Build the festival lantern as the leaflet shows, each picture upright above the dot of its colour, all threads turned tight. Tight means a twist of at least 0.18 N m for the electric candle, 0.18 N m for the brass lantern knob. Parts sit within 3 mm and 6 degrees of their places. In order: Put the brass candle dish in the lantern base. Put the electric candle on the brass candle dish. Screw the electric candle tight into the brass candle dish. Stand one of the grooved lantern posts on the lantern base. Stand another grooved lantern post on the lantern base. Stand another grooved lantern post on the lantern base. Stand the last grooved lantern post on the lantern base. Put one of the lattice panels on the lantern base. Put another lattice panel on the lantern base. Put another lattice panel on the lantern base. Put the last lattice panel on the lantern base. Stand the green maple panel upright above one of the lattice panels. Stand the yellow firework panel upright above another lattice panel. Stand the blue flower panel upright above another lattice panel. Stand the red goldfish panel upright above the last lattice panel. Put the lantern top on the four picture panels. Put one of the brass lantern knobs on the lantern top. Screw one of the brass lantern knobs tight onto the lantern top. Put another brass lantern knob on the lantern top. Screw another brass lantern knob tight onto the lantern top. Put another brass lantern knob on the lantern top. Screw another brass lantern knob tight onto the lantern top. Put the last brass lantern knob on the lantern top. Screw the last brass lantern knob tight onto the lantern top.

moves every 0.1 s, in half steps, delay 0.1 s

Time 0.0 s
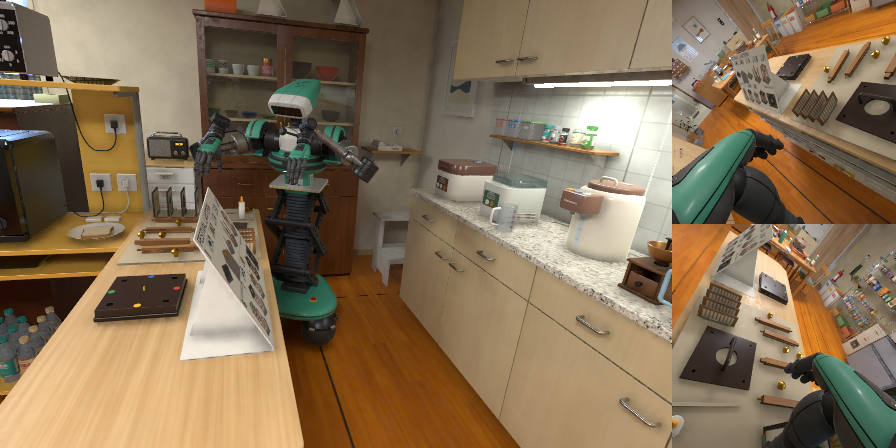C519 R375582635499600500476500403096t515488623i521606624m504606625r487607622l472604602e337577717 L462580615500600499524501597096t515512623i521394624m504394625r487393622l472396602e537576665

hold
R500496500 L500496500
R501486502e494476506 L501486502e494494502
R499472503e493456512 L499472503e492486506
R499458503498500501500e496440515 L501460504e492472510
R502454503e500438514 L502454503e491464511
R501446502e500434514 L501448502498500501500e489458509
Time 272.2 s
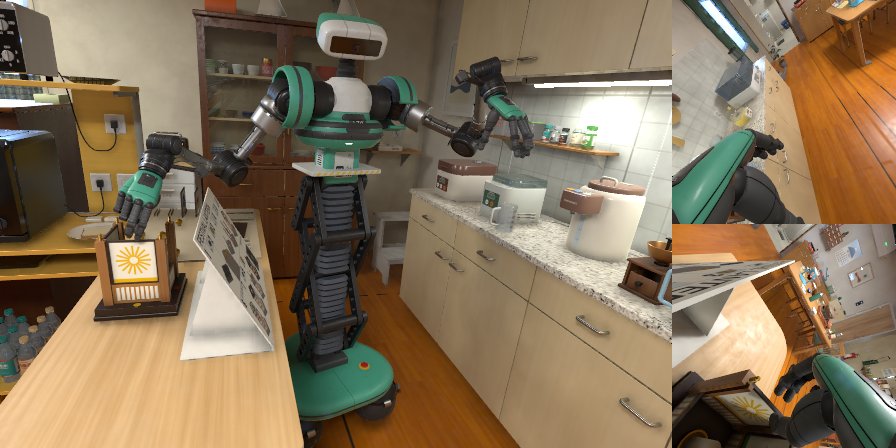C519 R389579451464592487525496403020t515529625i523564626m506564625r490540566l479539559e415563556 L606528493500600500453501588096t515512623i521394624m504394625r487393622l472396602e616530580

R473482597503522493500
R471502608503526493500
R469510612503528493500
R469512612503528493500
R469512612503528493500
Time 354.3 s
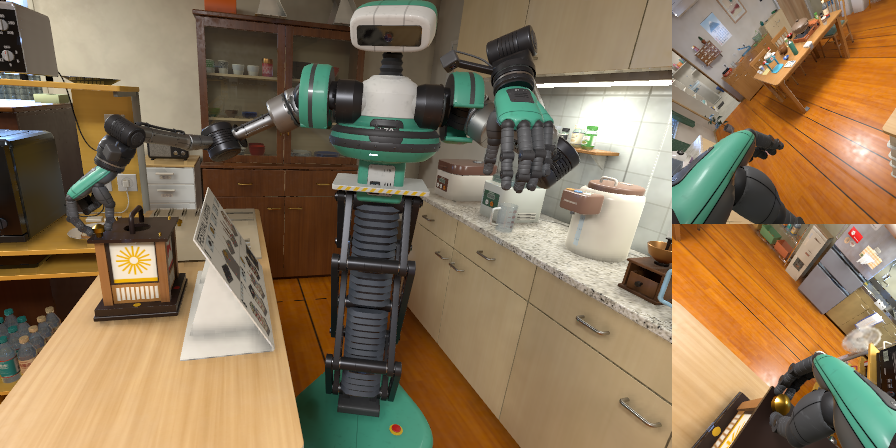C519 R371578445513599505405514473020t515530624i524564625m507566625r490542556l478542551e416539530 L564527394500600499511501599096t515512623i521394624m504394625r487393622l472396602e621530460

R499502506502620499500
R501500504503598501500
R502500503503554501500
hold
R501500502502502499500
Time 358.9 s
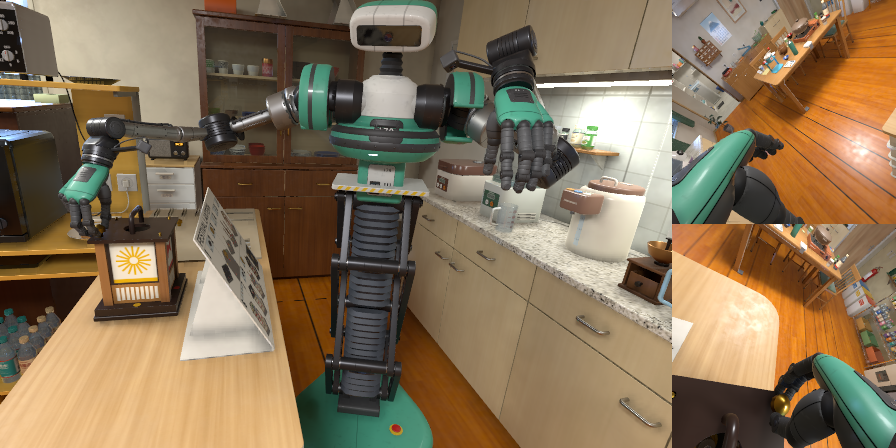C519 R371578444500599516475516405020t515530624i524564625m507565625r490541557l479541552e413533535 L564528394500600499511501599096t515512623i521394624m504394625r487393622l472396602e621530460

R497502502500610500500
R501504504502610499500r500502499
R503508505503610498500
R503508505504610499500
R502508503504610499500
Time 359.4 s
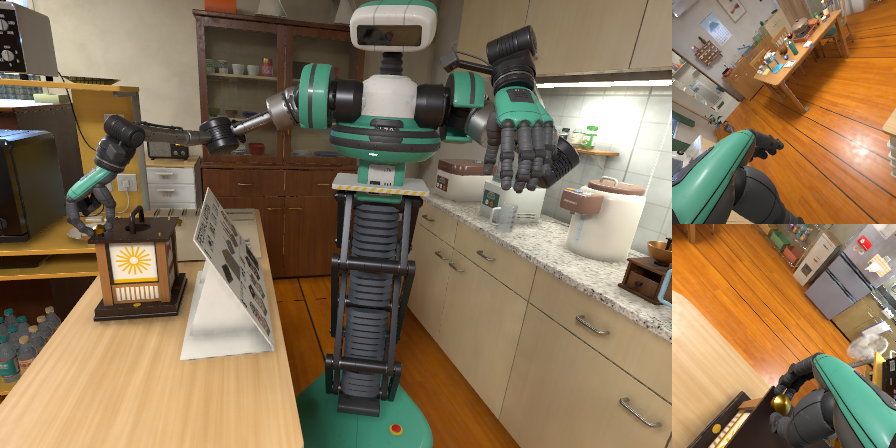C519 R371578445514599505404515475020t515530624i524564625m507565624r490543556l478542551e415537528 L564528394500600499511501599096t515512623i521394624m504394625r487393622l472396602e621530460

R504508502504610499500
R507508503504606499500
R508506502504572499500
hold
Rt503510498m499495499
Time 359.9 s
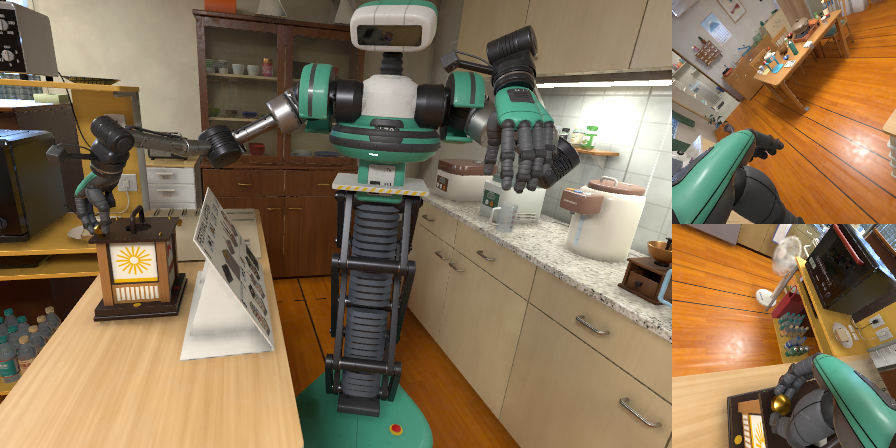C519 R371578445513599494415514551020t515530624i524564625m507565624r490543556l478542551e420540513 L564528394500600499511501599096t515512623i521394624m504394625r487393622l472396602e621530460

hold
R498500501500500500500
hold
hold
hold
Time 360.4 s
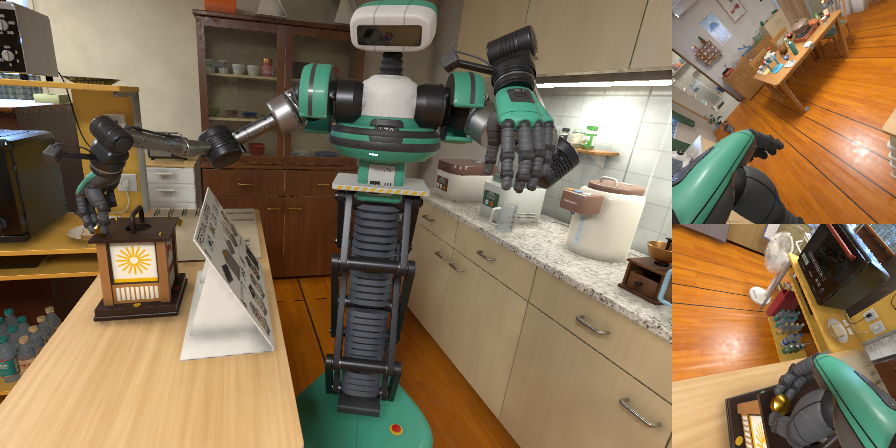C519 R371578445512599494416514552020t516530624i524564625m506564625r490543556l478542551e420540513 L564528394500600499511501599096t515512623i521394624m504394625r487393622l472396602e621530460

hold
hold
R500500500500500500500
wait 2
Rt500510497
R500502500500498500500t500506498i500497499m500497499
R504506499501490497500t500501500i500499500m500499500
R506508498499476498500t500499500i500501500m500501500
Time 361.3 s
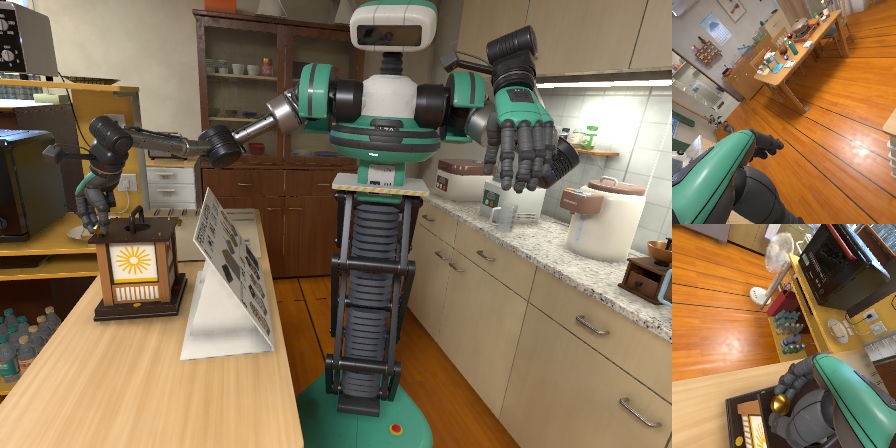C519 R371578445512599494415514551020t516529624i524564625m506564625r490543556l478542551e420540513 L564528394500600499511501599096t515512623i521394624m504394625r487393622l472396602e621530460

R503508498500454500500t500499500i500502500m500502500
R499502498500430500500t500498500i500503500m500503500
R496496498500406500500t500497500i500503500m500503500
R498496497499388498500t500494500i500506500m500506500r500498502l500499502
R501496497499380498500i500504500r500499504l500499503
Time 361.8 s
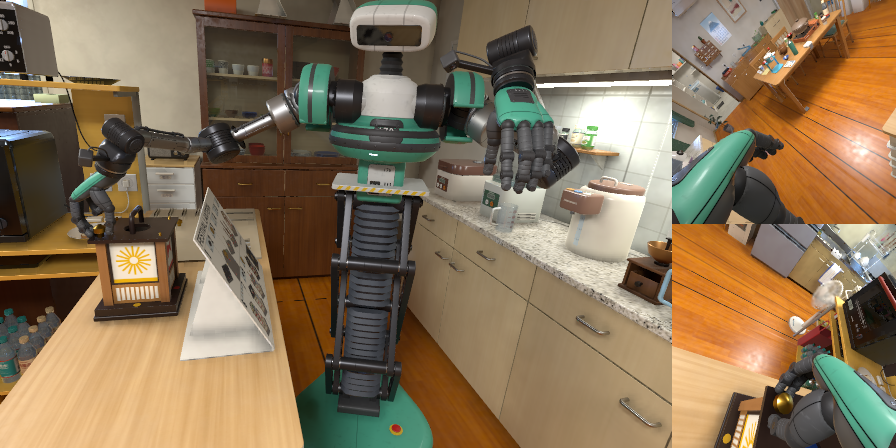C519 R372579445514599503401514496027t516526624i524568625m506568625r490543556l478542551e417539523 L564528394500600499511501599096t515512623i521394624m504394625r487393622l472396602e621530460

R502496496499380498500t499496500r500498507l501498506
R502496496498380501500
R501496497497380499500r500500504l500500503
R499496498497378499500r500500502l500500502
R499496498497378499500r500500502l500500502
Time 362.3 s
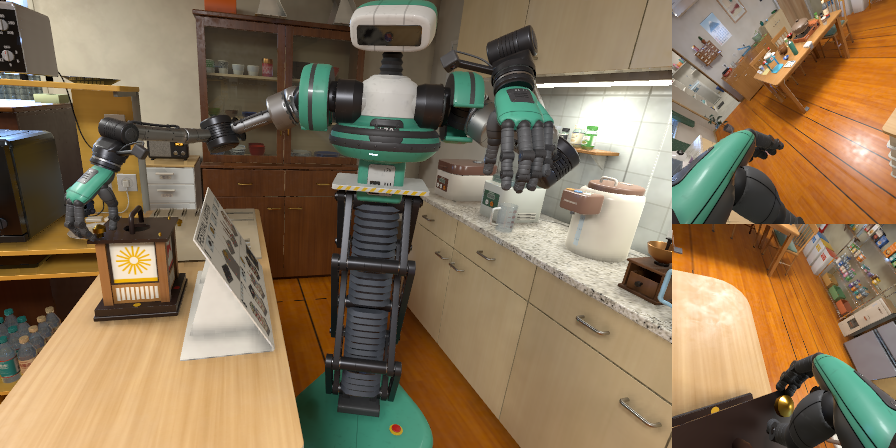C519 R372579444504599516456516412035t515521624i524571625m506572625r490541563l478540557e414534536 L564528394500600499511501599096t515512623i521394624m504394625r487393622l472396602e621530460

R500496500499380498500
R501496502499382498500i500501500r500500502
R502496503499386498500r500499501
R502498503499392498500
R502496503500408500500l501499501
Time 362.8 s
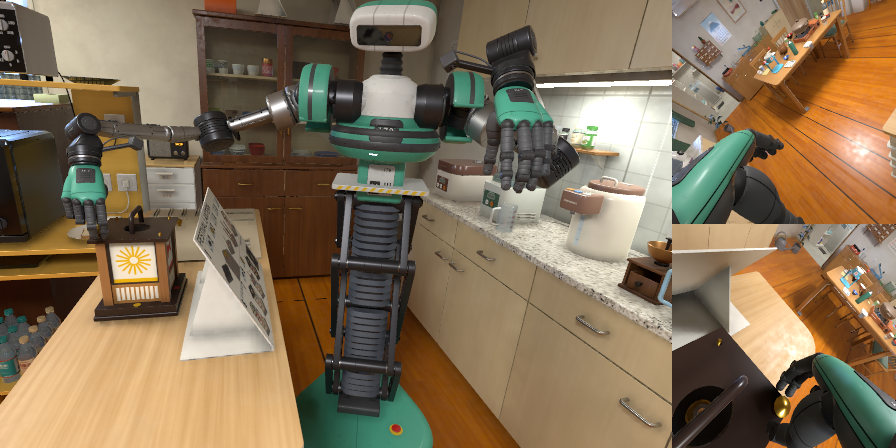C519 R371578445488599512553517417036t515521624i524572625m506572625r490540566l478540559e413531523 L564528394500600499511501599096t515512623i521394624m504394625r487393622l472396602e621530460

R504496502500428500500
R502498503500456500500
R501498502500476500500t500503500i500498500m500497500
Rt500505500i500493500m500496500
Ri500491500m500496500
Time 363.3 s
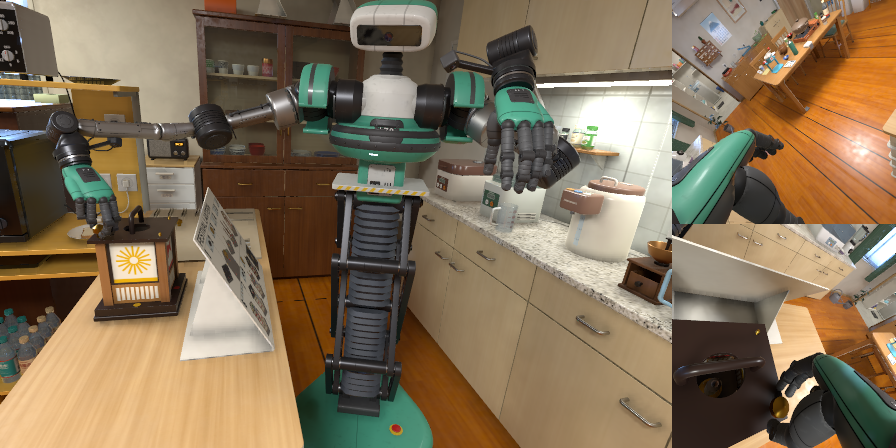C519 R371578446484599506585516449033t515523624i524571625m506571625r490540566l479539560e416526508 L564528394500600499511501599096t515512623i521394624m504394625r487393622l472396602e621530460

Rt500504500i500496500m500496500
R500500500t500504500i500496500m500496500
Rt500504500m500496500
Rt500499500i500501500m501500500
Rt500504499i499500500m500499500l500500499
Rt501509498i499497499m500498499r500500497l500500497
Rt501507498i499497499l501500497
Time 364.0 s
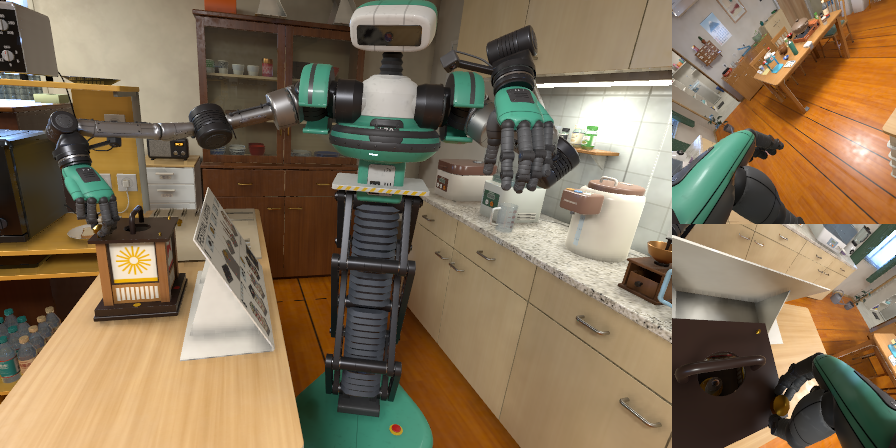C519 R371578446484599506584517449022t515528624i524565625m506565625r490540566l479539559e416526507 L564528394500600499511501599096t515512623i521394624m504394625r487393622l472396602e621530460

R500500500500502500500t500504499r500500497
R500500500500514500500t500505499m500497499r500500497l501501497
R499500498500534500500
R497500499500566500500t501507499i500497500m500496499r500500497l500500498
R494500499500594500500r500500497l500500498
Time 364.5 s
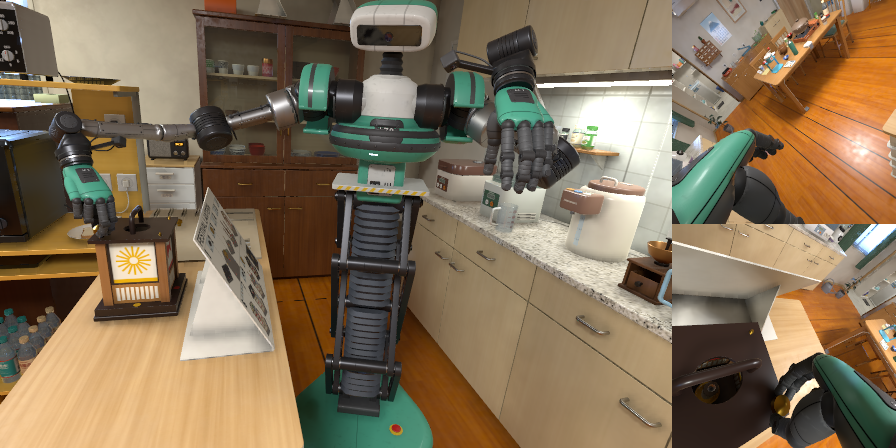C519 R371578445486599510570517430021t514529624i523564625m506565625r490540561l479540555e415529514 L564528394500600499511501599096t515512623i521394624m504394625r487393622l472396602e621530460

R494500499500606500500t502508498i500496499l500500498
R496500498500610500500t502509498r500501498l500501498
R498502497498610501500t502510497i499496499m500495498
R499502496498610501500r500501499l500501499
R499502498500608500500t502511497i499495499m500494498r499501499l500501499
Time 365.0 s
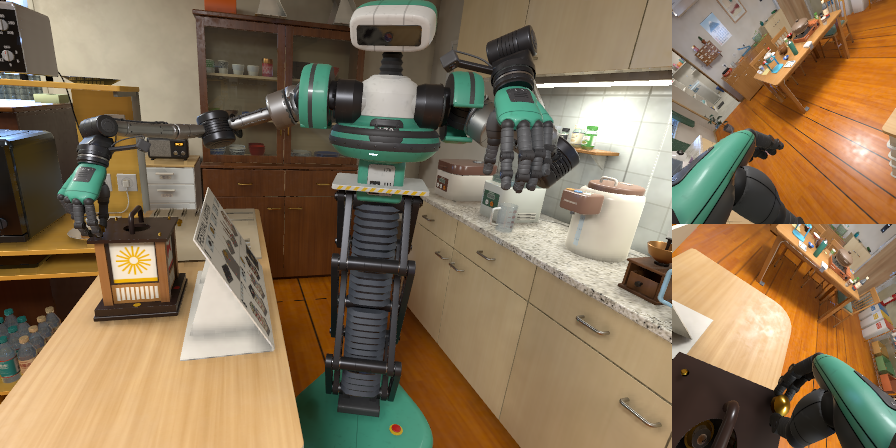C519 R371578445497599516494516401020t515529624i524563625m506564625r490540558l479540552e412530532 L564527394500600499511501599096t515512623i521394624m504394625r487393622l472396602e621530461

R497502499500610500500
R498502501500610500500
R498504501500610500500r500501499l500501499
R499504503502610499500
R501506504503610498500
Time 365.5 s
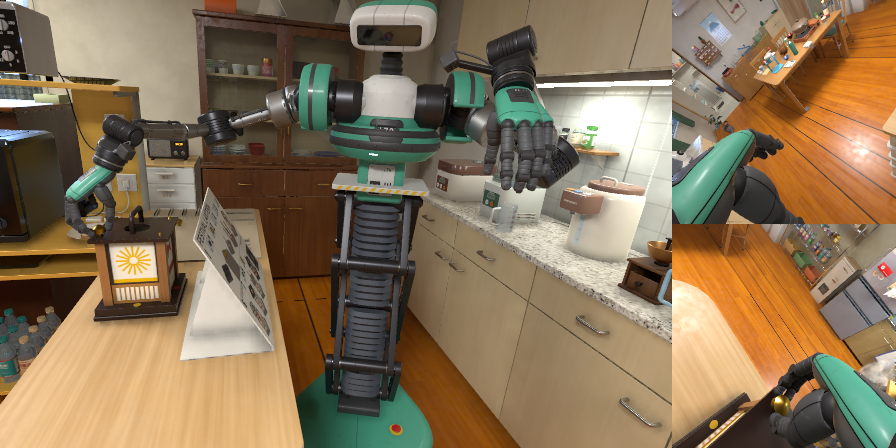C519 R371578444511599509416514448019t514529624i524563625m506564625r490542557l478542551e412530535 L564527394500600499511501599096t515512623i521394624m504394625r487393622l472396602e621530460

R503508505503610498500r500502499
R507508503504610499500
R508508502504610499500
R508508502503600498500
R507508500503562498500
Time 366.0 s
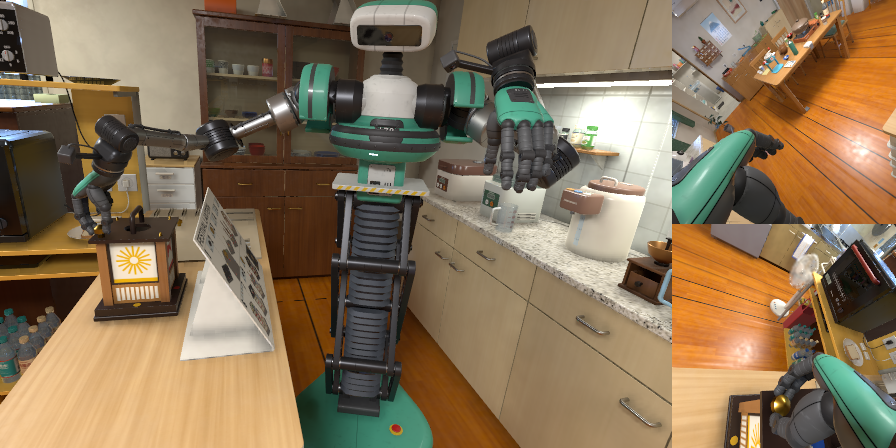C519 R371578445514599494413515547019t515529624i524563625m506564625r490543555l478542551e418537515 L564528394500600499511501599096t515512623i521394624m504394625r487393622l472396602e621530460

R507508500503524498500
hold
hold
R498500501500500500500
hold
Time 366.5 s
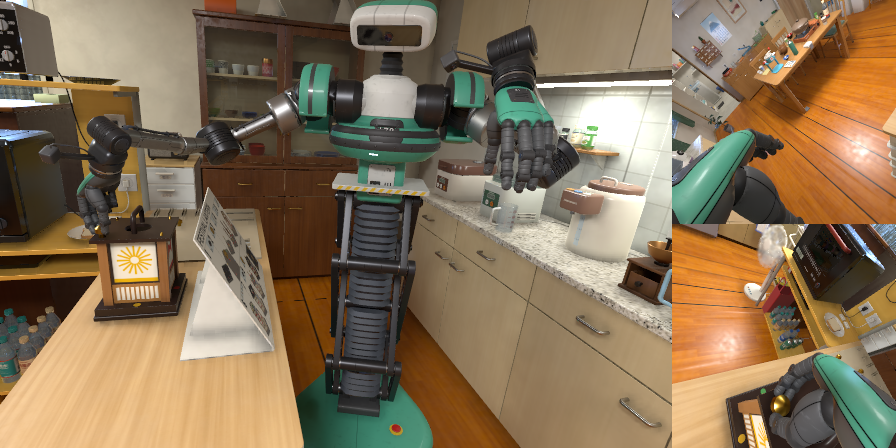C519 R371578445512599493419514556019t515529624i524563625m506564625r490543555l478542551e419538512 L564527394500600499511501599096t515512623i521394624m504394625r487393622l472396602e621530460

hold
hold
hold
R500500500500500500500
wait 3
R504504499501492497500t502508498i499496499m500496499
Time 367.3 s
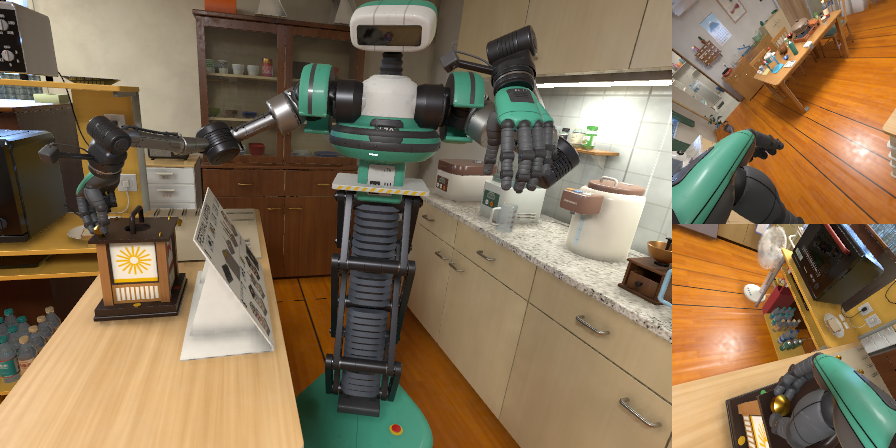C519 R371578445512599493419514557020t515529624i524563625m506564625r490543555l478542551e419538512 L564528394500600499511501599096t515512623i521394624m504394625r487393622l472396602e621530460

R506508498501480497500t501502500i500499500m500499500
R504508499500460500500t500499500i500501500m500501500
R502506499500440500500t499499500i500502500m500502500
R496502498500418500500t499498500i500502500m500502500
R495496496499404498500t499497500i500503500m500503500
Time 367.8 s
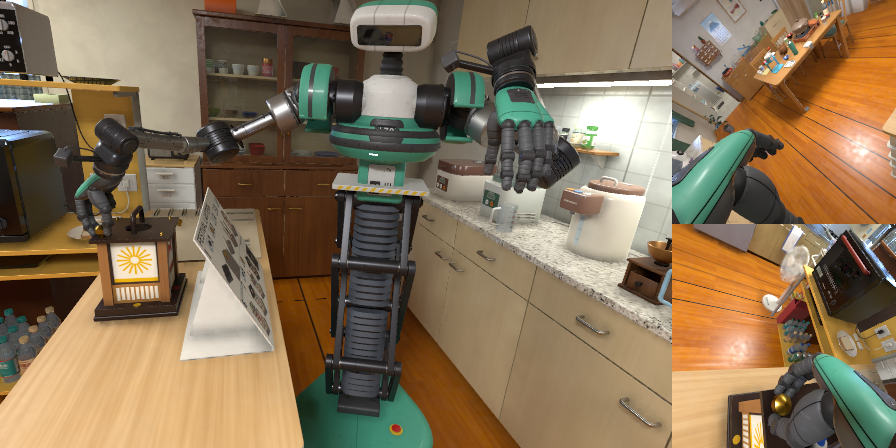C519 R372579445514599498405514527023t515528624i524565625m507566625r490543555l478542551e416536521 L564528394500600499511501599096t515512623i521394624m504394625r487393622l472396602e621530460

R498496497499396498500t500494500i500507500m500506500r500499502l500499501
R501496497499394498500i500507500r500498504l500498504
R501494497498394501500i500504500r500496505l501497504
R498494497498394501500r500498506l501499505
R499496498499396498500r500499503
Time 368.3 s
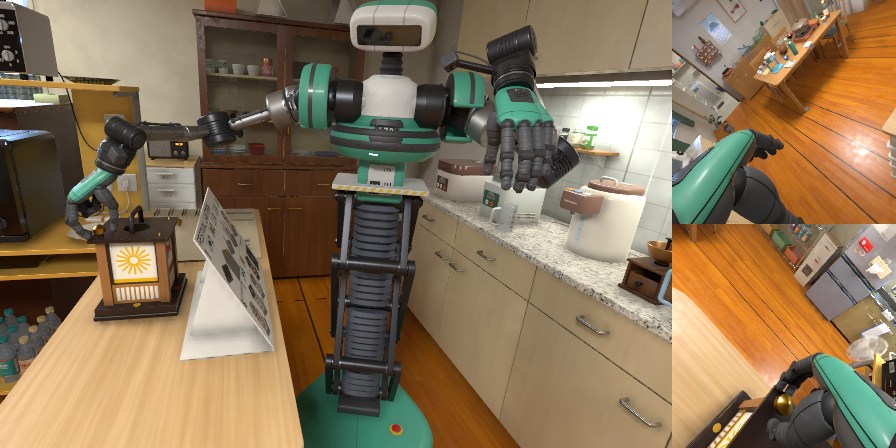C519 R372579444511599511416515448035t515522624i524572625m507572625r490541559l478540554e412530534 L564527394500600499511501599096t515512623i521394624m504394625r487393622l472396602e621530460

R499496498499396498500r500500502l500500503
R500496500499394498500r500500502
R498496501497398499500l500500502
R499498503497412499500r500500502
R501498502499428498500r500500502
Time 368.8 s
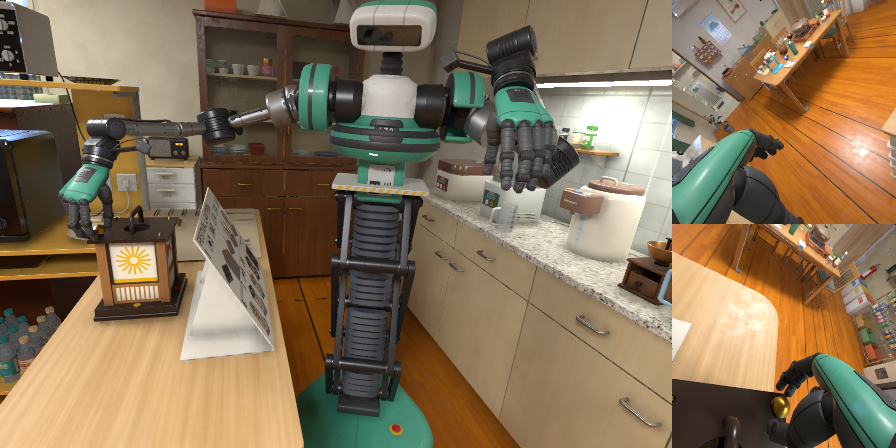C519 R371578444498599516491516402035t515521624i524572625m507572625r490540564l478539558e412529534 L564528394500600499511501599096t515512623i521394624m504394625r487393622l472396602e621530460

R502498499500452500500
R502498499500474500500t500503500i500498500m500498500l501499501
R501500502500490500500t500505500i500495500m500496500
hold
Rt500504500i500495500m500496500
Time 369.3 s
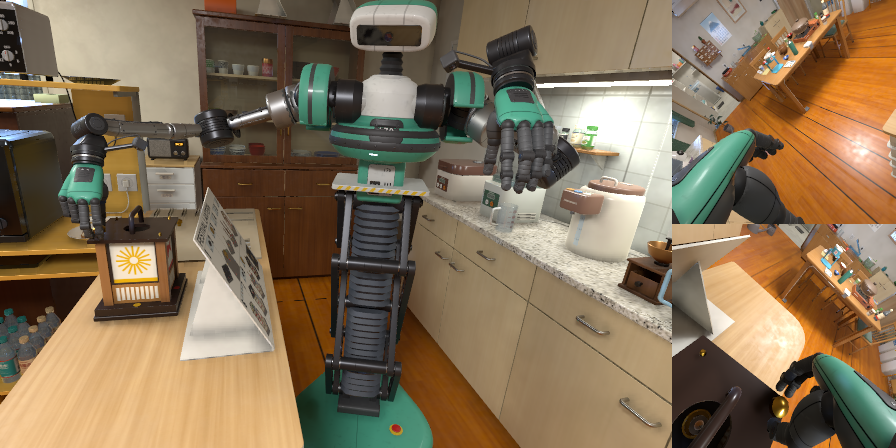C519 R371578445492599514528516405029t515525624i524569625m506569625r490540566l479539560e412529528 L564528394500600499511501599096t515512623i521394624m504394625r487393622l472396602e621530460

Rt500504500i500495500m500496500
Rm500496500
Rt500501500i500499500m500499500
Rt500504499i500499499l500500499
Rt501508498i499497499m500498499r500500497l500500498
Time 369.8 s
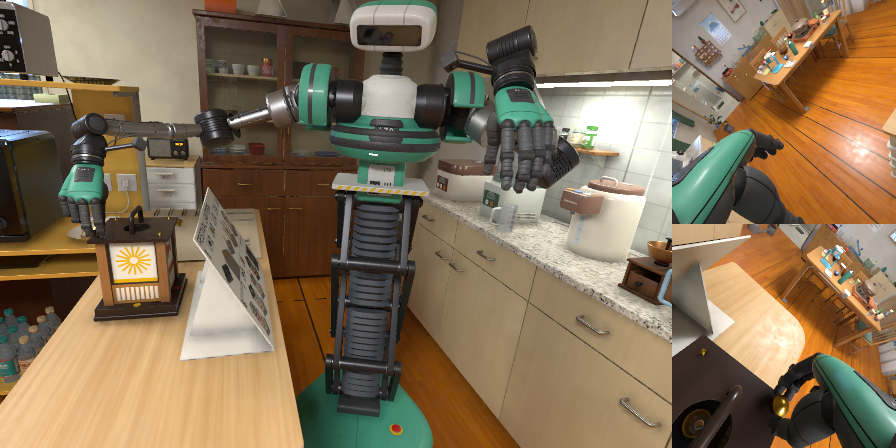C519 R371578445492599514528516405022t515527624i524565625m507565625r490540566l479539560e412529528 L564528394500600499511501599096t515512623i521394624m504394625r487393622l472396602e621530460

Rt501510498i499496499m500497499l501500497
R500500500500502500500t501509498i499494499m500495499r500500497
R500500500500512500500t501509498r500500497l501501497
R498500501500530500500t501509498i499493499r500500497
R496500501500564500500t501510497m499495498r500500497l500500498
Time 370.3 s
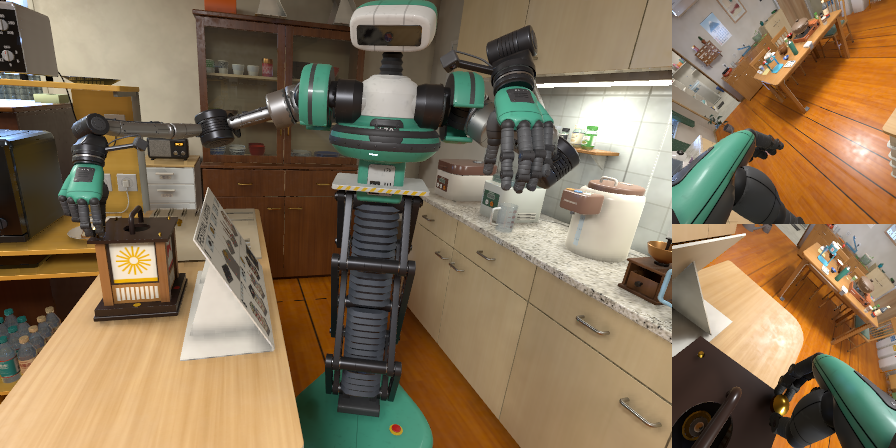C519 R371578445493599514522516404020t515529624i524564625m507564625r490540562l480539556e412529529 L564528394500600499511501599096t515512623i521394624m504394625r487393622l472396602e621530460

R496502501501594502500i499494498r500500497l500500498
R497502499501610502500t502511497l500500498
R497500499500614500500r500501498l500501498
R497502502500614500500
R498502504500614500500
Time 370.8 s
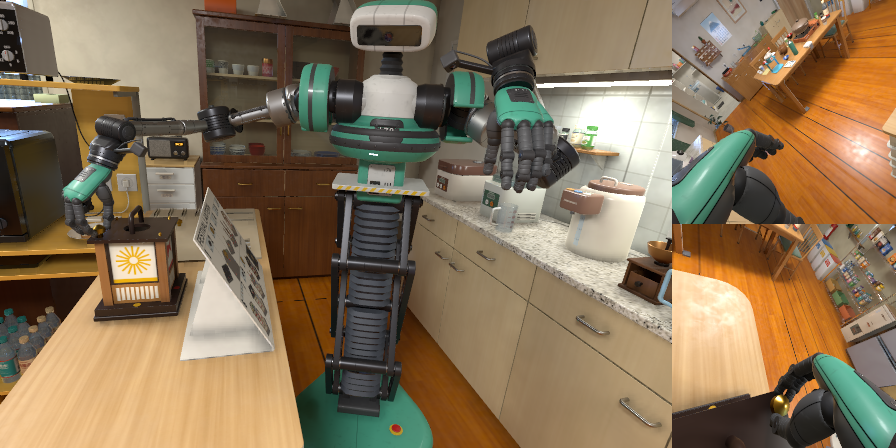C519 R371578444507599513435515426020t514529624i524563625m506564625r491540558l479540552e411527537 L564527394500600499511501599096t515512623i521394624m504394625r487393622l472396602e621530460

R496502505500614500500m500497499r499501499l500501499
R494500506500616500500
R496500505500616500500
R499500503502614499500r500501499l500501499
R502500503502614499500
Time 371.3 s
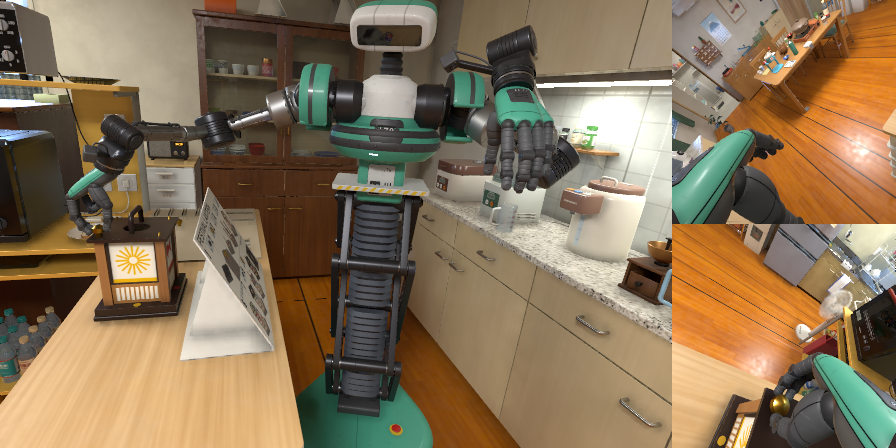C519 R370578446514599498402514516020t514529624i524563625m506564625r490541557l478541551e414533524 L564528394500600499511501599096t515512623i521394624m504394625r487393622l472396602e621530460

R505500504503606501500
R504500502503568501500t503511498r500502499
R503500501502528499500
hold
hold
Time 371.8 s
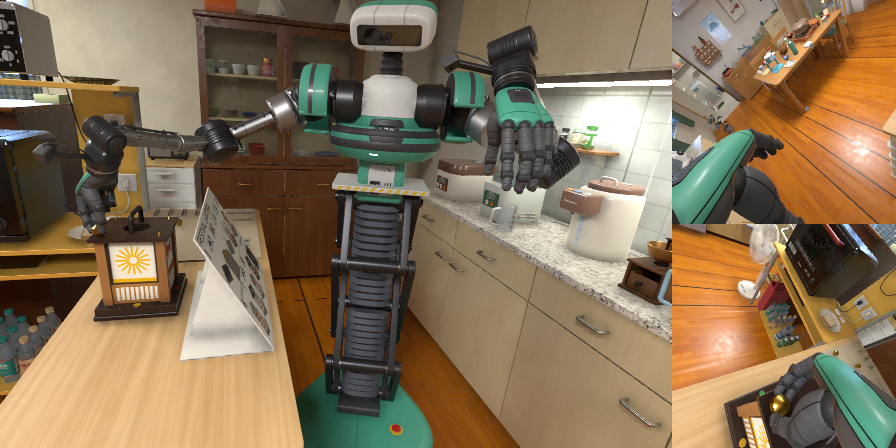C519 R370578446512599492423514562019t514529624i524564625m506564625r490543556l478542551e419536512 L564528394500600499511501599096t515512623i521394624m504394625r487393622l472396602e621530460

hold
hold
R502500499500492500500t501505498i500497499m500498499
R500500500500480500500t500499500i500499500m500499500
R500500500500460500500i500501500m500501500
